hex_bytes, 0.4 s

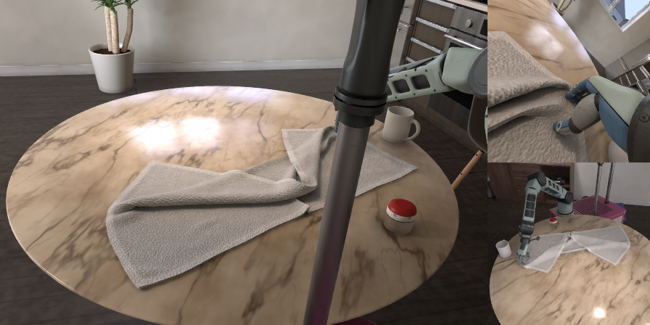R 340 582 1221, 0 100 1, -13 -1 99, 47, tips 12 10 105, 17 69 106, 3 70 105, -10 70 102, -23 71 92. Camera 1337, 3 50 87, 100 -5 0

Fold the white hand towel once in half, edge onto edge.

82580D64B8008008008648078327FB8067B77F48027BF8028007B57FC8077BF801
